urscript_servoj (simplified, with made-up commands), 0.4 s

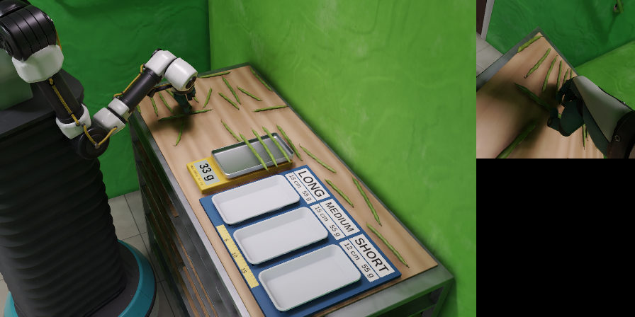R joints 8 1 110 29 -90 -62, 448 -155 30, 19 -8 -98, 41 91 0, 9, tips 17 30 106, 18 64 108, 6 44 74, -10 40 66, -22 39 60. Torso joints 428. Base. Camera -376 -1231 966, 54 54 -65, 71 -70 0
servoj([0.1370, 0.0128, 1.9223, 0.5146, -1.5774, -1.0888])
rq_move(232)
set_thumb([0.017, 0.030, 0.106])
set_index([0.018, 0.064, 0.108])
set_middle([0.006, 0.044, 0.074])
set_ring([-0.010, 0.040, 0.066])
set_little([-0.022, 0.039, 0.060])
set_torso([0.428])
set_base([0.000, 0.000, 0.0000])

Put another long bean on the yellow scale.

servoj([0.1324, 0.0194, 1.9037, 0.5242, -1.5588, -1.1012])
rq_move(231)
set_little([-0.021, 0.039, 0.059])
set_base([0.000, 0.000, 0.0005])
